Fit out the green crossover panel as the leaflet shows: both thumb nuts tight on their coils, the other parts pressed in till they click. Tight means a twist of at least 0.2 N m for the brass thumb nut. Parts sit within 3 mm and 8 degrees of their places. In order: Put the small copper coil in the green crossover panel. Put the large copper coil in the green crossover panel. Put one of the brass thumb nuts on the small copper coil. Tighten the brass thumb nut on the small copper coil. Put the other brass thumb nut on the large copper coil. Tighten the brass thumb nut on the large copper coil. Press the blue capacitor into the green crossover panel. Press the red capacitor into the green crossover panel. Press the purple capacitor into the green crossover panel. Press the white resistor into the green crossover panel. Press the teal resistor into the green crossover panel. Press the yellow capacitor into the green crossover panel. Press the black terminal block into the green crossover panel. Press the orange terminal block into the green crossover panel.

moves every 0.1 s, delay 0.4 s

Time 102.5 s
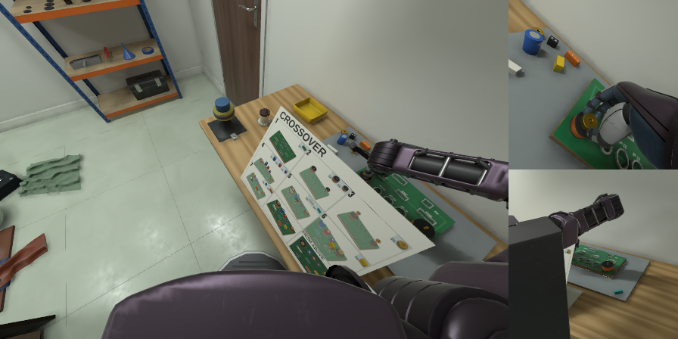C558 R599630324499600501593500537012t502528602i523552605m503555605r492533550l482533545e612553268

Rt512517494i496485495m499493497r500501500
Rt501504499i503495499m499500500r500500501l500500501
Rt496498500i507501500m500507502r500499501l500499501
R496499506t496496500i504502500m500509502r500499500
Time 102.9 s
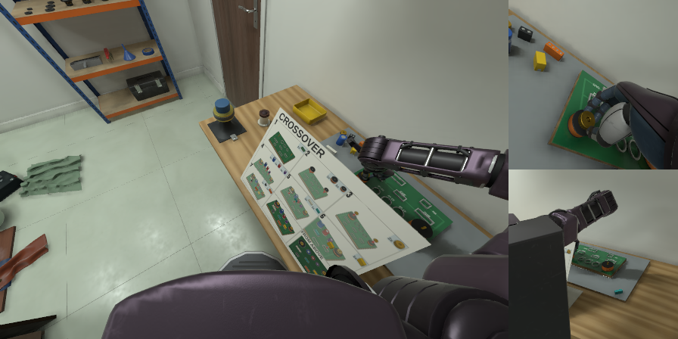C558 R599631323500600500596500527011t506529602i520555606m506550603r492534548l482534543e611553270

Rt499492500i502504499m500511502r500500501
Rt503488501i500507499m501518503r500500503l501499503
Rt505490502i499506499m501516502
Rt506493502i498503500m502512501r500499503l500499502
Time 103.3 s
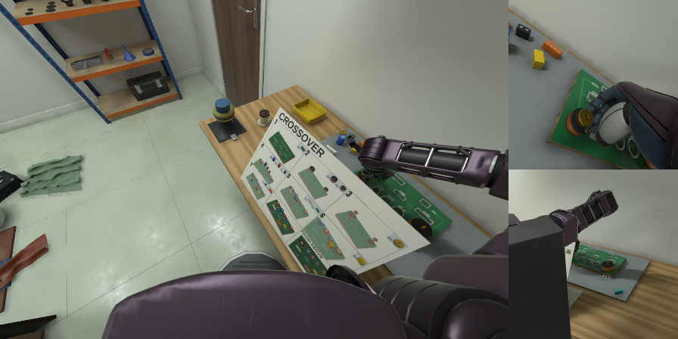C558 R599631323500600499596500527012t506529602i522558606m504548602r492534549l482534544e611553270

Ri498499500m501501500r500499502l500500501
Rm500496500r500500502l500500501
Rr500500502
Rt501500500l500500501
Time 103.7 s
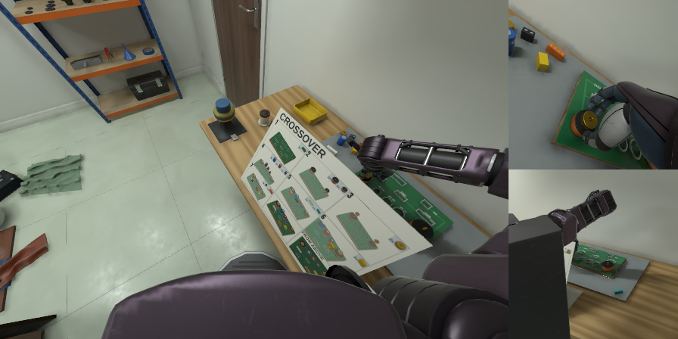C558 R599631324500600500596500528035t509518603i522565605m505566605r492534551l482533546e611553269

Rm500499500r500500502l500500501
Rl500500501
Rl500500501
Rt500502500i500498500m500498500l500500502
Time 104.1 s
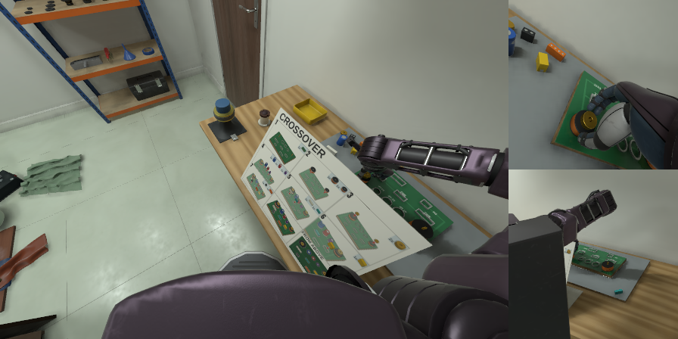C558 R599631324500600500596500528036t512515604i520563605m505563605r492533554l482533548e611553270

Rt501505500i499498500
Rt500501500i500499500m500499500
Rt501506499i499497500m500497499
Rt500499500i500499500m500499500
R499499500500487500500
R499499500500469500500
R500499499500455500500
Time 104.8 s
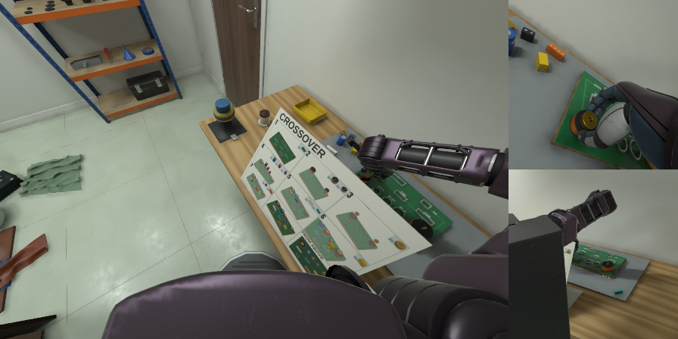C558 R599631324500600500596500528030t513519604i520561605m505561605r492533555l482533550e611553270

R501499499501451500500e515509452
R501499499501450500500
R501498500501451500500
R500497500501463500500
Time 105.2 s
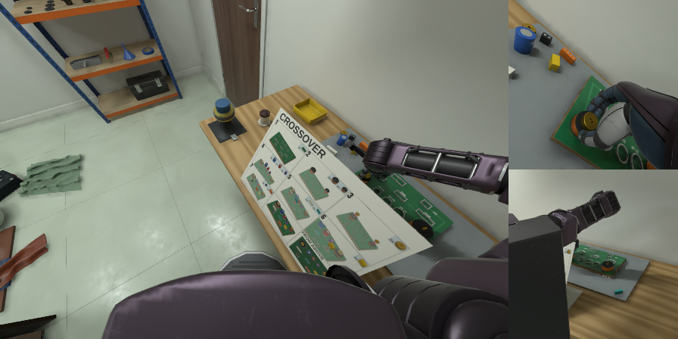C558 R599630324500600499582500557030t513518604i520561605m505561605r492533555l482533550e614554262

R500498500501480500500
hold
R499500501
hold
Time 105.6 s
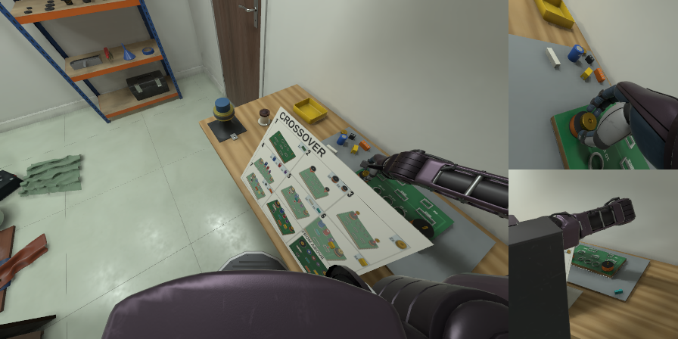C558 R599629324500600500534500594030t513518604i520561605m505561605r492533555l482533550e618555247

Rt500504500i500496500m500495500
hold
R499500499t500504500i500496500
Rt500504500i500496500m500495500
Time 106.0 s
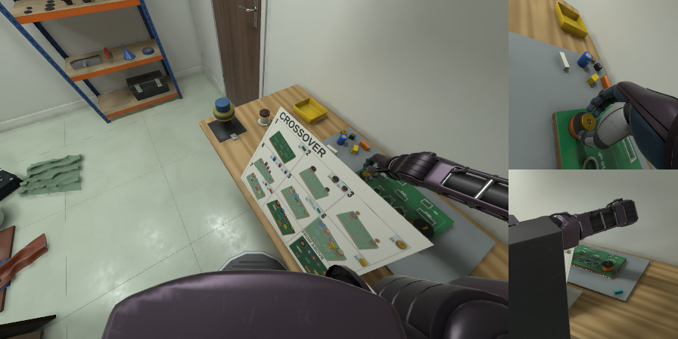C558 R599629324500600500529500596030t513518604i520561605m505561605r492533555l482533550e618556246

Rt500499500i500496500m500495500
Rt500502500i500499500m500499500
Rt501514496i499494498m500494497r500501499l500500499
Rt503527490i498489496m500489494r500500498l501500498
R498500499500506500500t503531487i498485495m500486493r500500497
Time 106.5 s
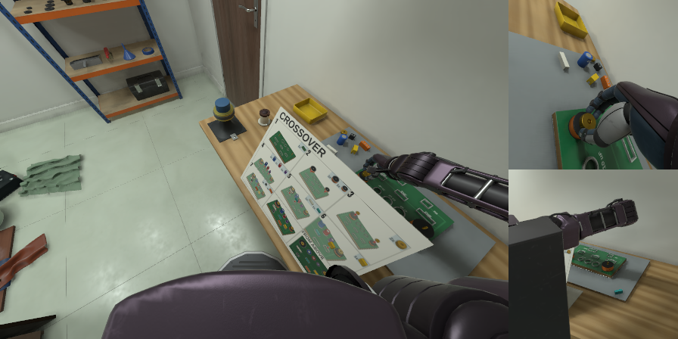C558 R599629324500600500529500596022t513521605i520556606m505555606r492533555l482533550e618556246

R498501499499522500500l501500498
R497501499499539500500i498484494m499484493r500500498l501500498
R497501499500548500500r500500498
R498501499500548500500t507528488i497485495r500500498l500500498
R499501498500542500500t512528488m498482492r500500498l500500498
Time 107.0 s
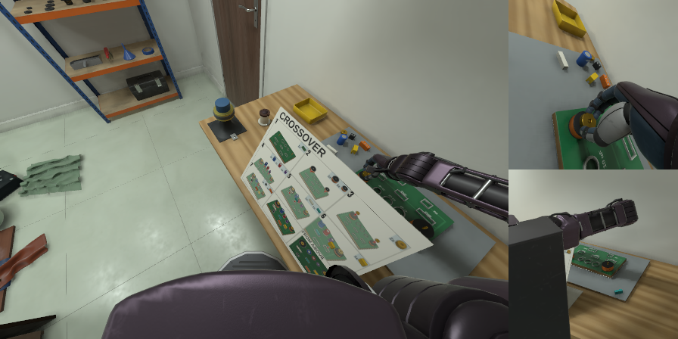C558 R599629324500600500539500592018t512524604i520555605m506555605r492533553l483533548e618556248

R498501498499536500500e488495534
R498501497499531500500t518528488m499481491r499500498l500500498
R499500497499521500500
Rt521527488m500480491r500501498l500501499
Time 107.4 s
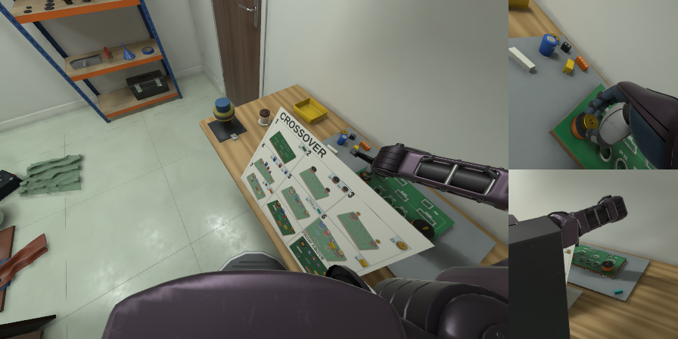C558 R599630324499600501584500554016t502526602i520552604m505557605r492533550l483533546e615555261

Rt521527488i497485494r500501499l500501499
hold
Rt518527487i497482493m499485493r500501499l500501499e496493507
Re496493507
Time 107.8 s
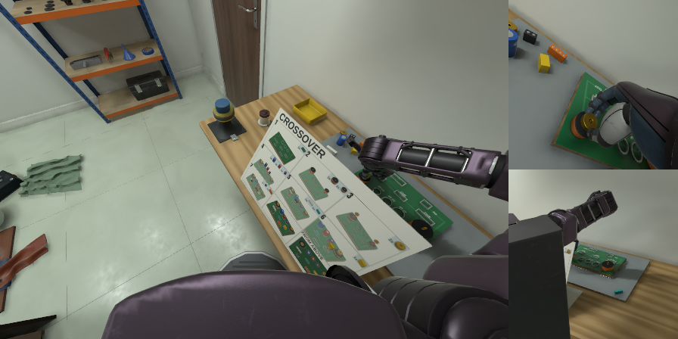C558 R599631324500600501596500528015t503527602i521554605m506555605r492533548l482533544e611553269

R496500504500500500500t517527487i496480492m499488494
hold
Rt510514495i498489497m499494497
Rt500501500i501500500m501500500
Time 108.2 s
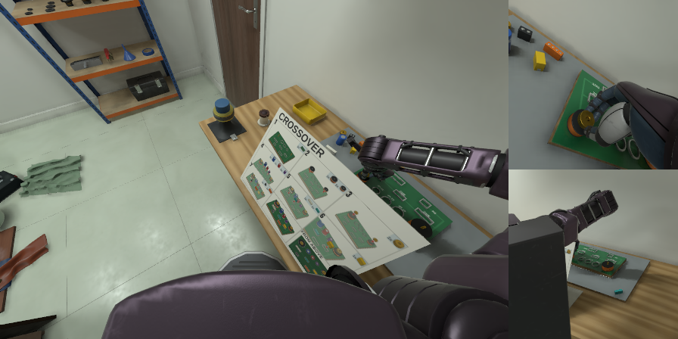C558 R599631324500600500596500527014t508528603i521556605m506551604r492535547l482535543e611553270

Rt500498500i501502500m501502500
Rt501496500i500504500m501503500
R497500503t503489501i500508500m501508500r500500502l500500501
Rt505488501i499508500m500509500r500499503l501498502
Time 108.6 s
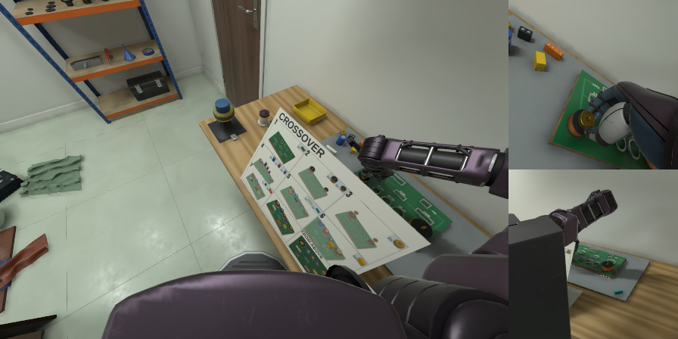C558 R599631324500600500596500527015t507527603i521557606m505553604r492535547l482535543e611553270

Rt504491501i499503500m500508500l500498504
Rt503497501r500499505l500499503
Rm499500500l500500502
Rm500498500l500500501
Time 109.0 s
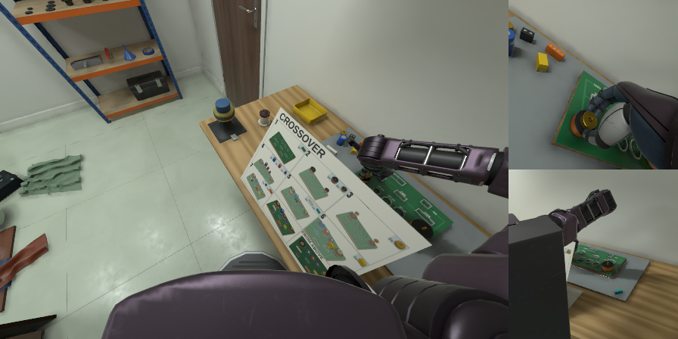C558 R599631324500600500596500527032t509518604i521564606m506561605r492534549l482534544e611553270

Rr500501503l500500501
Rt501500500i500499500r500500502l500500501
Rl500500501
Rl501500503
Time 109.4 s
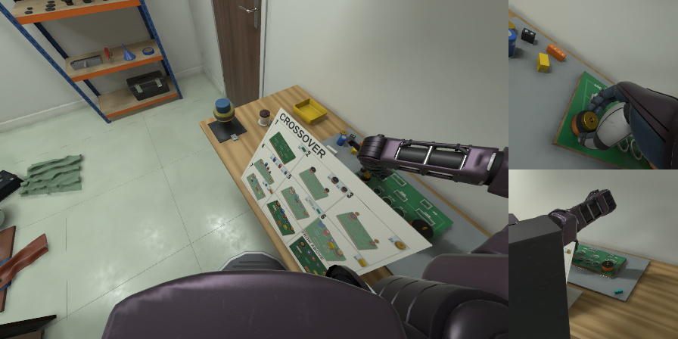C558 R599631324500600500596500527036t512515605i520564606m506563605r492534554l482533547e611553270

hold
Rt500501500i500498500
Rt500507499i500496499m500497500l500500499
Rt500503500i500498500l499500500
Rt500508498i499495499m500496499l500500499
R499499499500497500500t500499500i500501500m500499500l500500501
R499499499500482500500i500501500m500501500
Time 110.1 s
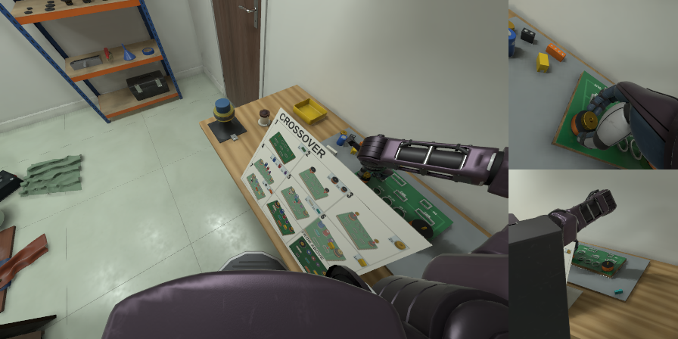C558 R599631324500600500596500527033t513516605i520562606m506563605r492533555l483533550e611553270

R499499499500464500500m500501501
R500499499500453500500e516508456
R501498499500450500500
R501498500501450500500
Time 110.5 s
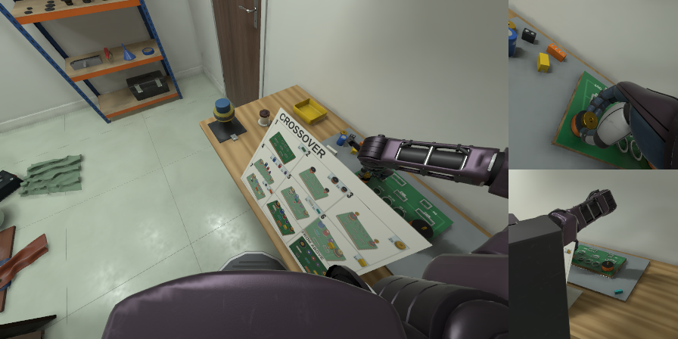C558 R599631324500600500594500535028t513520604i520560605m506560605r492533555l482533550e612553268

R501497501501453500500
R501498501501469500500
R500498500501486500500
hold
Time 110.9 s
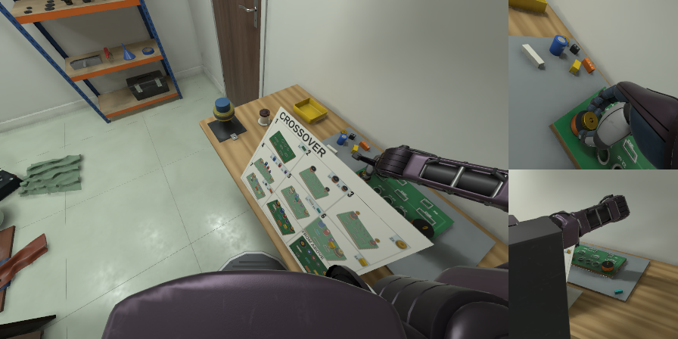C558 R599630324500600499555501584030t513518604i520561605m506561605r492533555l482533550e617555252

hold
hold
R499500500t500505500i500495500m500495500
R498500500500503500500
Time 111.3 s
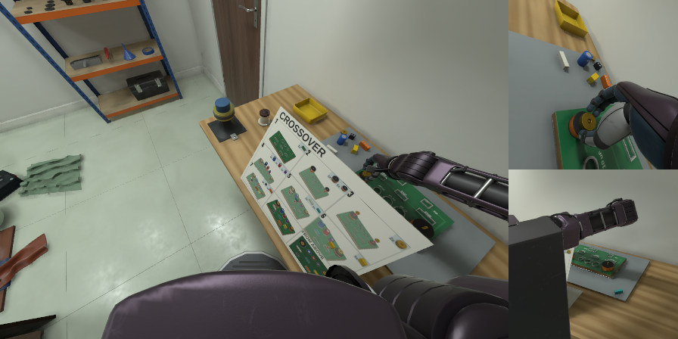C558 R599629324500600500529500596030t513518604i520561605m506561605r492533555l482533550e618555246

R497501500500517500500i500495500m500494500
R497502499500534500500t500504500i500495500m500494500
R497502499500544500500t501500500i500499500m500498499
R498501499500544500500t501511497i499494498m499492496r499501499l500500499
R498500499500530500500t503523492i498489496m499486494r500500498l500500498e493503523
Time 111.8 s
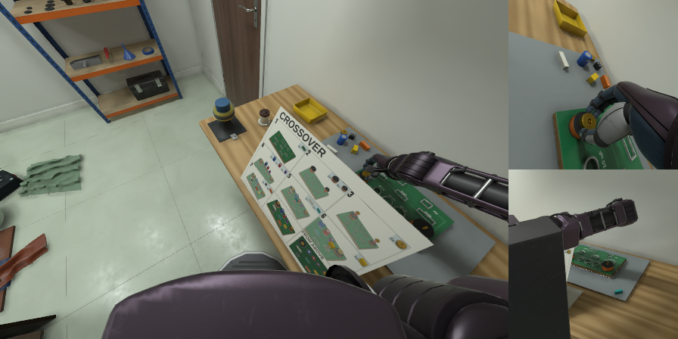C558 R599629324500600500536500593023t512522604i520557605m506557606r492533555l482533550e618555248

R499500498499514499500t503530487i498485494m499482492r500500497l501500498
Ri498486495l501500498
Rt505528487i498486495m498481492r500500498l501500498
R499499498m498481492r500500498
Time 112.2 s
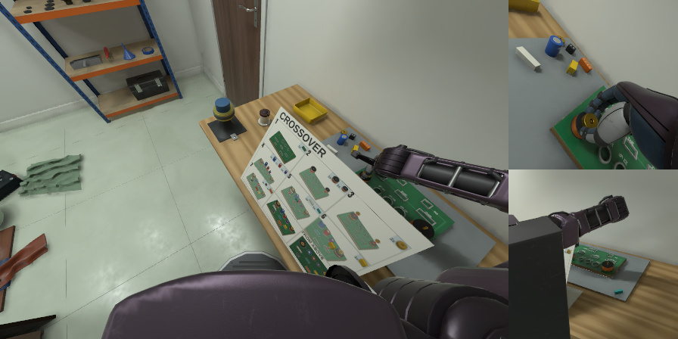C558 R599630324499600501578500563019t512525604i520554605m506558606r492534554l482533550e615555258

Rt502515495i498493498m499490497r500500499
R500499498500501500500t500499500i499500500m501500500r500500501l500500501
Rt500497500i500502500m501502500
Rt500496500i500504500m501504500
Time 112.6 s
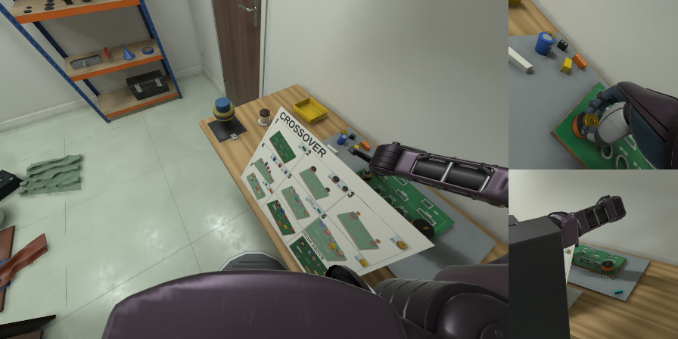C558 R598630324500600500580500560017t512526604i521553605m505558606r492533552l483533547e615556260

Rt501493500i500507500m501506499r500500501l500500501
Rt501492500i499508500m500505499r500500502l500500501
Ri499507500m499502499l500500502
Rt501497501i499503500
Rm499499500r500500501
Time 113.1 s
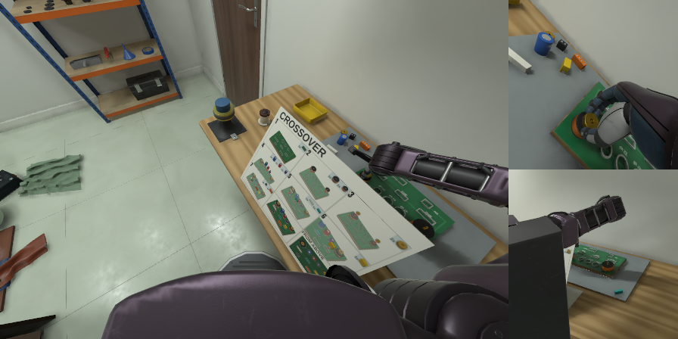C558 R599630324500600500580500560024t511523604i521557605m506561606r492533553l482533548e615556260

Ri500499500
hold
hold
Rt500504499m500499500
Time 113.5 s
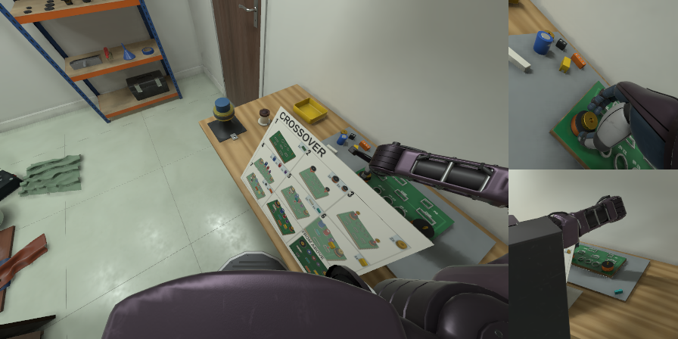C558 R599630324500600500580500560036t513516605i520564605m505564605r492533555l482533550e615556260

Rt501512498i500495500m500495499r499501499l500500499
Rt500505499i500498500m500498500r499500500l500500499
Rt501512497i499494499m500494498r500501499l500500498
R499500500500489500500t499495501i500500501m500500501r500500501l500500501
R499499500500469500500t499494501i500501500
R500499500500453500500t499492501
R501498499500445500500t500496501
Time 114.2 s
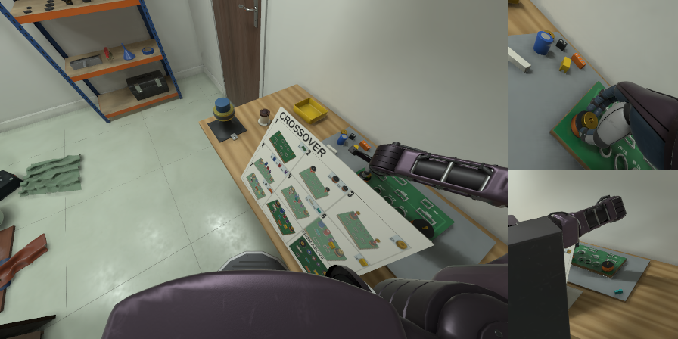C558 R599630324500600500580500560025t513523604i520561605m505561605r491534555l482533549e615556260

R501497499501456500500
R500497500502475500500
R499498501t500501500
hold
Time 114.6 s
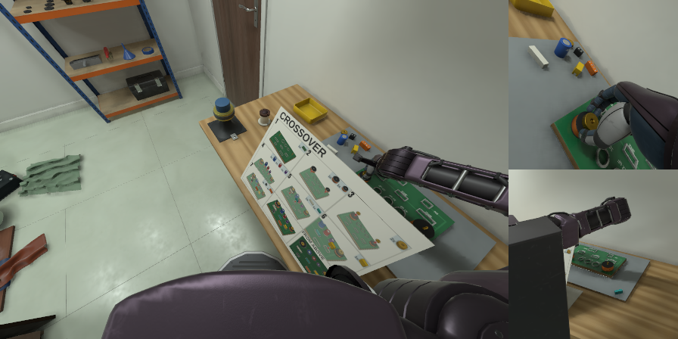C558 R599630324500600499549501587030t512518604i520561605m505561605r492534555l482533550e618556249

hold
Rt500506500i500496501m500494500
hold
Rt500506500i500496500m500494500
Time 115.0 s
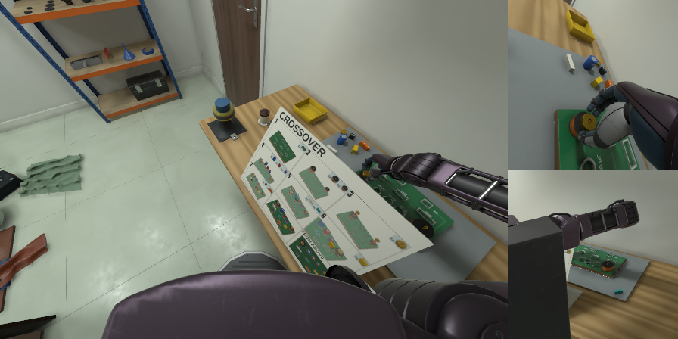C558 R599629324500600500519500598031t513517605i520561605m505561606r492534555l482533550e618556245

Rt500505500i500493500m500499500
Rt500500499
Ri500494500
Rt501513496i499495498m500492497r500500499l500500499
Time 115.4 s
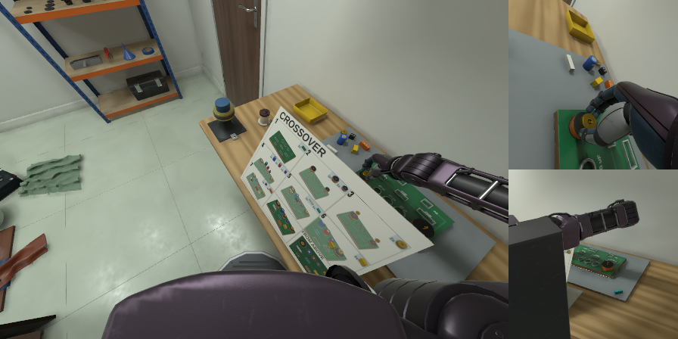C558 R599629324500600501519499598023t513522605i520558606m505557606r492534555l482533550e618556245

Rt502525492i498490496m499487495r500500497l501500498
R499500499500503500500t503526491i498490496
R498501499499520500500i499489496l501500498
R498502499499539500500m500488495r500500498l501500498
R498502499499552500500t504525490i498488495m500486494r500500498
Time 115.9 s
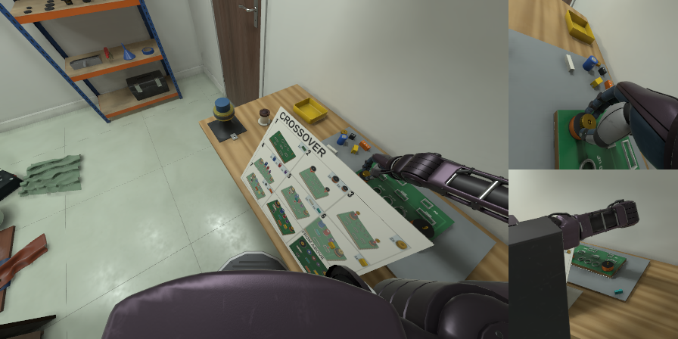C558 R599629324500600501520499598020t513522604i520554606m505555605r492534555l482533550e618556245

R499501499500552500500t508528488i497487495m500483492r500500498l500500498e491498540
R499501499500537499500t510530487i497486495m499481491r500500498l500500498
Rm499479491r500500498
Rt515530487i497489496r500500498l500500498
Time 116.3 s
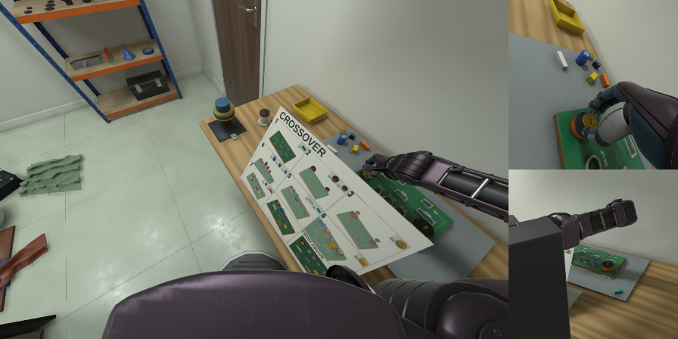C558 R599629324500600500549500587018t508525604i521554605m505557606r492534552l483533547e617556252

Rt516530486i497490496m498479490r500501498
hold
Rt509516495i498494498m498488496
Rt499500500i501500500m503499500r500499501l500500501
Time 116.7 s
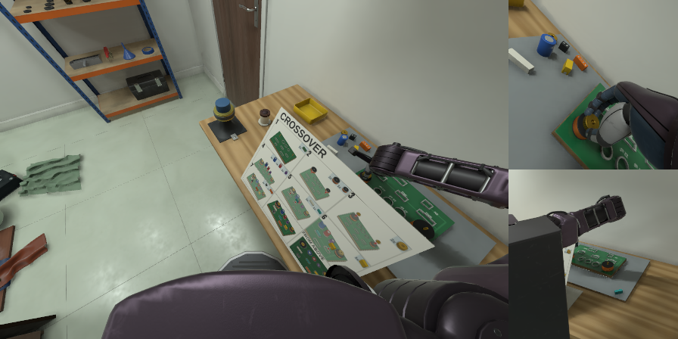C558 R599630324500600501579499561016t504526603i521551604m507558606r492533550l482533545e615556259

Rt500498500i501502500m504502500r500499501
Rt500496500i500504500m501504500
Rt503489500i500510500m501508499r500500502l500500501
Rt506489501i500510500m499507499r500500503l500500503
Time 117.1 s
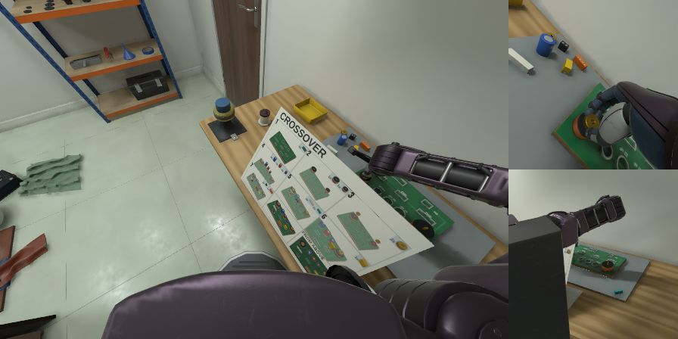C558 R598630324500600501579499561016t505526603i521551604m505558606r492534548l482533544e615556259

Rt506493501i499510500m498502499
Rt505498501i498504501m498498500l501500503
Ri498500500r500500502
Rt502501500i499498500
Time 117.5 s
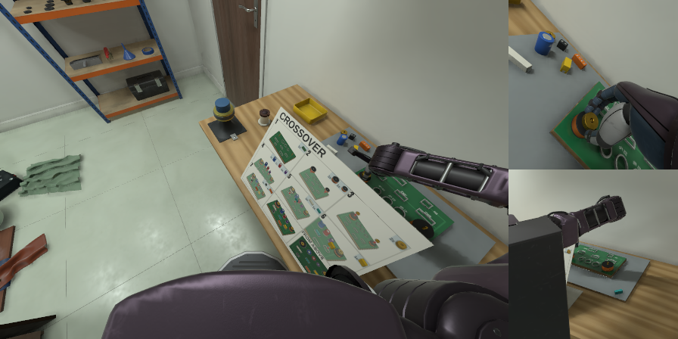C558 R599630324500600500580500560030t506519603i522559605m508564606r492533550l482533545e615556260

Rr500500502l500500502
Rt501500500
Rr500500501l500500501
R499498500t500498500i500502500m500501499r500500501
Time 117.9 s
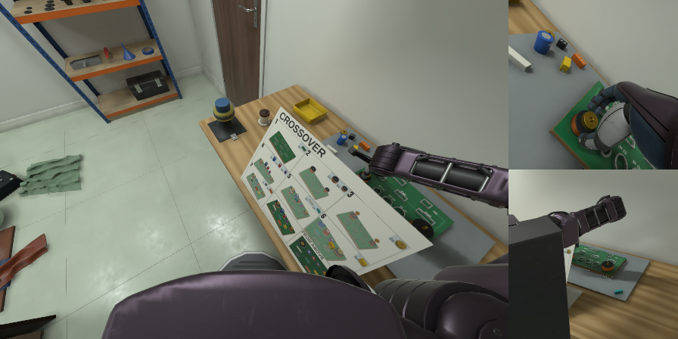C558 R599630324500600500580500560036t512515604i520564605m506564606r492533554l482533549e615556260

R499493500m500501500
R499487499
R499482499
R499481499
R499486500
R499493500
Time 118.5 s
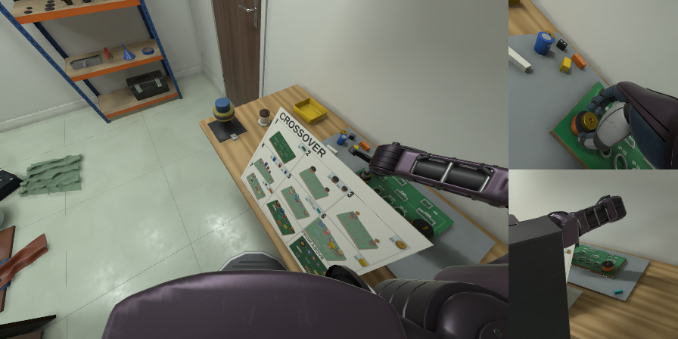C558 R599628324500600500580500560038t512514604i520565605m506565605r492533555l482533550e615555259

hold
hold
hold
B502502498
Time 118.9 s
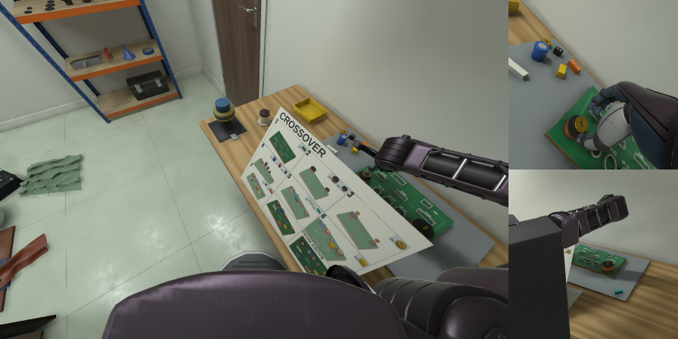C558 R599623324500600500580500560039t512514604i520566605m506565605r492533555l482533550e616554257

B509507494
B518514487
B528522480
B537529474
B544534469
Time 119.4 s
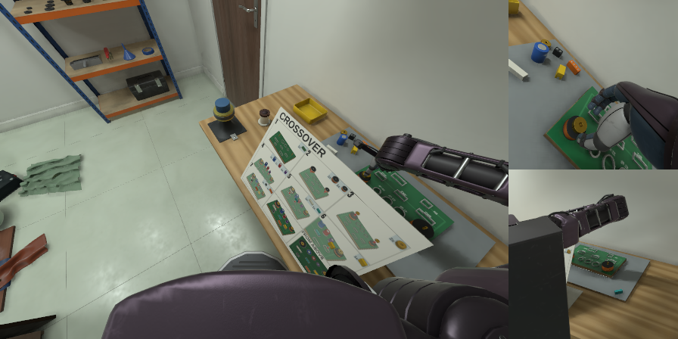C558 R598622324500600500580500560039t512514604i520566605m506565605r492533555l482533550e615554258

B549538465
B553540463
B555541462
B554541462
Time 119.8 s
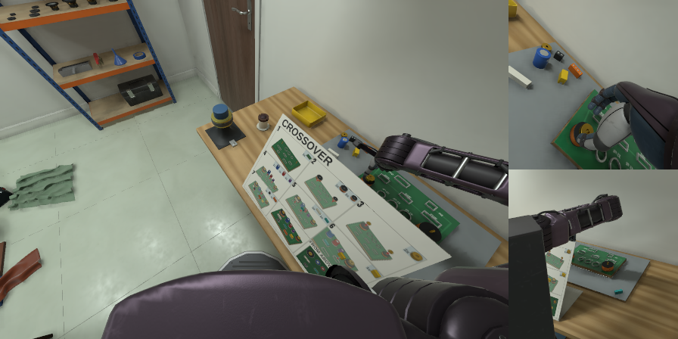C558 R598622324500600500580500560039t512514604i520566605m506565605r492533555l482533550e614554259

B550538464
B546535467
B538530473
B531524478
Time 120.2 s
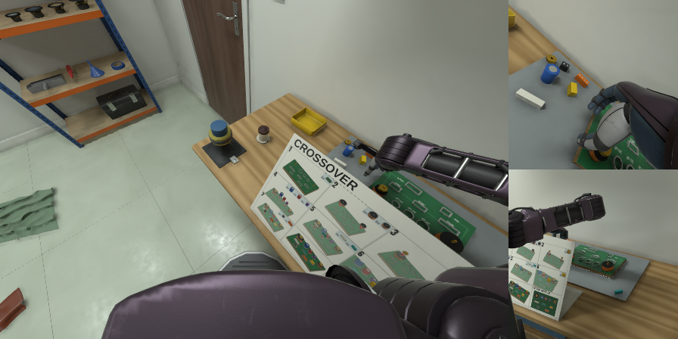C558 R599622324500600500580500560039t512514604i520566605m506565605r492533555l482533550e615554258

B522517484
B512509491
hold
hold
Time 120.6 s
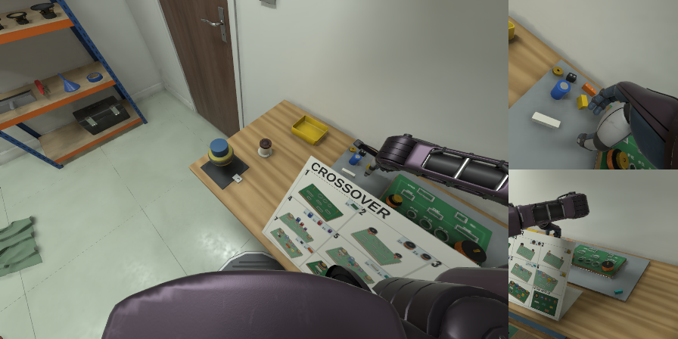C558 R599623324500600500580500560039t512514604i520566605m506565605r492533555l482533550e616554257

hold
hold
hold
R499497500
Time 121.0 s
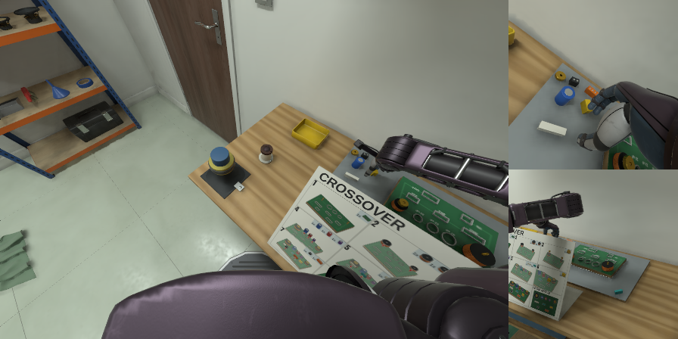C558 R599622324500600500580500560039t512514604i520566605m506565605r492533555l482533550e616554256

R500491499e500491499
R499483499e500483499
R499478500e500477500
R498480500e500480500
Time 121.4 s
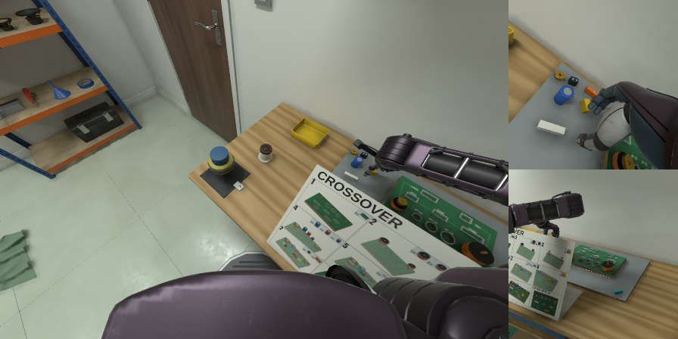C558 R599622324500600500580500560039t512514604i520566605m506565605r492533555l482533550e616554257

R499487500e500488500
Re500495501
hold
hold
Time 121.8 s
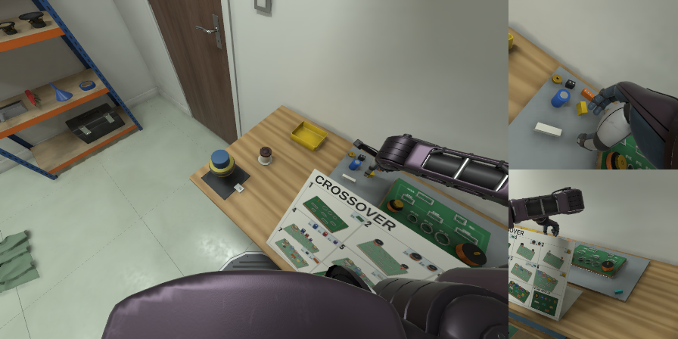C558 R599623324500600500580500560039t512514604i520566605m506565605r492533555l482533550e616554257

hold
R500498508500499500500
R502498519
R504501534500498500500
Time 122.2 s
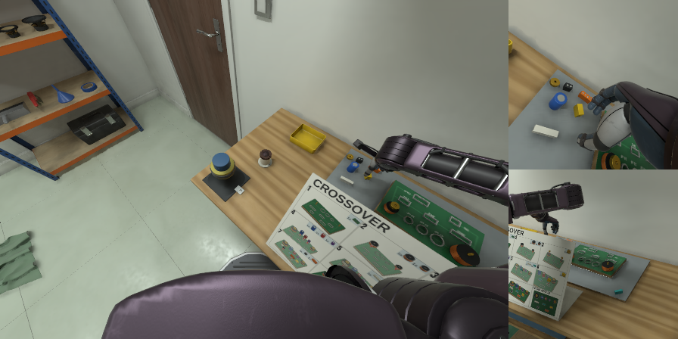C558 R599622324500600500580500560039t512514604i520566605m506565605r492533555l482533550e616554257

R505505545500497500500
R506510552500496500500
R506514553501495500500
R506519547501496500500
